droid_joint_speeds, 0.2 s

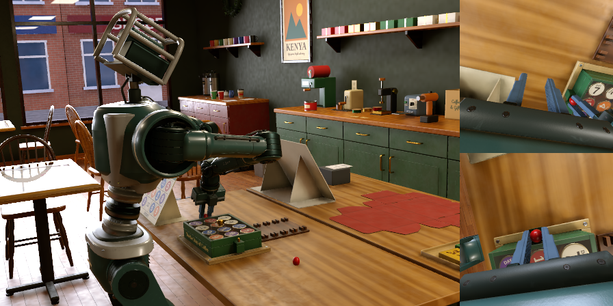R joints 83 -2 -111 100 -108 49 18, 297 159 71, -1 39 -92, 100 1 0, 20. L joints 109 66 -122 118 -90 74 49, 385 298 152, -1 0 -100, 0 -100 0, 34. Torso joints 433. Base. Camera -385 -1510 621, 42 89 -18, 90 -44 -4

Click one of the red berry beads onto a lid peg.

[-0.05, -0.02, -0.04, -0.05, -0.03, -0.03, -0.01, 1.00, 0.00, 0.00, 0.00, -0.01, 0.01, 0.00, -0.01, 0.69, -0.001, 0.000, 0.000, 0.00]
